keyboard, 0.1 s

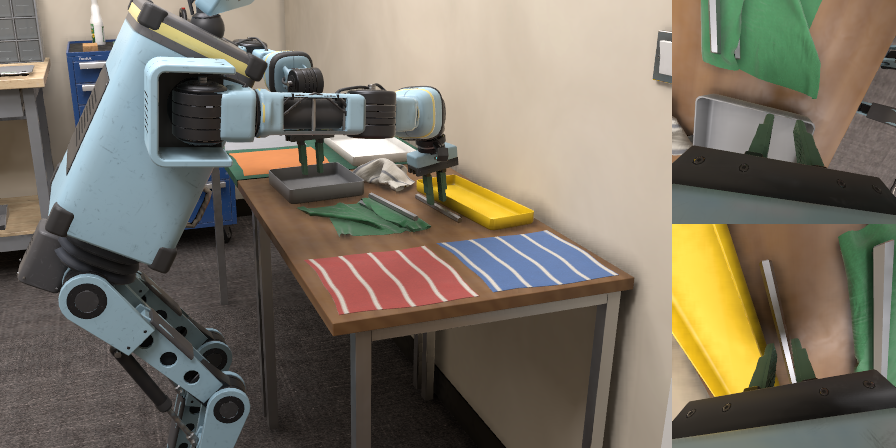R 231 569 1767, 13 99 5, -90 14 -41, 22. L -65 515 1841, 6 99 -13, -92 1 -38, 29. Base. Camera 1381, 0 34 94, 100 1 0

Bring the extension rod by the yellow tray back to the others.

R> f2
